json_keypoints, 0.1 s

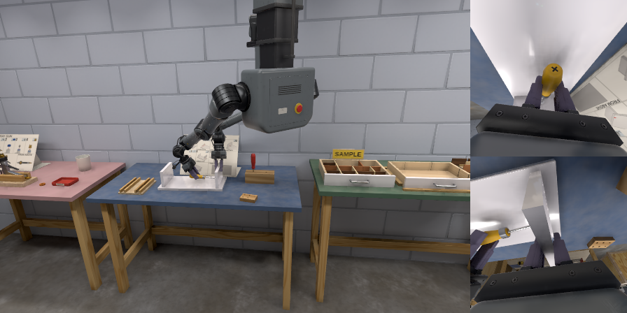R 474 74 105, -34 26 -91, -62 -78 1, 22. L 561 192 62, -16 -47 -87, 75 -63 19, 26. Base. Camera -987 847 748, 81 -50 -32, -54 -84 -4
{"right": {"points": [513.8, 42.9, 213.4, 486.6, 90.0, 104.4, 460.5, 57.1, 104.8]}, "left": {"points": [581.3, 248.5, 166.3, 579.0, 177.9, 66.5, 544.0, 206.9, 57.6]}, "base": [0.0, 0.0, 0.000]}

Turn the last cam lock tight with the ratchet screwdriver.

{"right": {"points": [513.8, 44.4, 213.5, 480.0, 83.2, 104.6, 467.5, 67.5, 104.8]}, "left": {"points": [582.5, 238.9, 163.5, 563.5, 179.5, 60.5, 548.1, 191.9, 58.1]}, "base": [0.0, -0.1, 0.000]}
